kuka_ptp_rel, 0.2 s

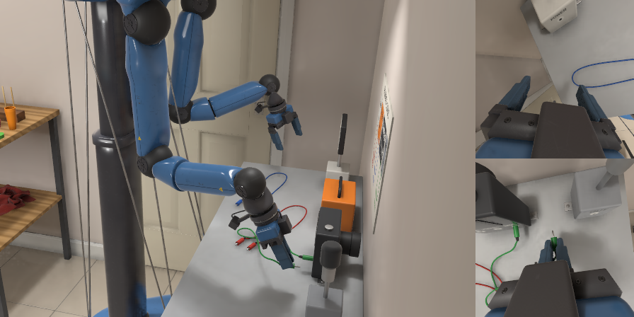R joints 25 -4 107 12 -79 -27, 481 -355 88, 45 2 -89, 3 -100 -1, 11. L joints 23 -15 127 1 -89 -60, 391 343 135, 36 14 -92, -55 -77 -34, 94. Torso joints 800. Base. Camera 568 -1406 812, -19 90 -40, 97 22 4

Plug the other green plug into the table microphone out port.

R: PTP_REL {A1 1.06, A2 0.47, A3 -0.65, A4 0.12, A5 0.16, A6 -0.38}
R: GRIP(0.0)
L: PTP_REL {A1 0.05, A2 -0.01, A3 0.00, A4 0.03, A5 0.01, A6 -0.04}
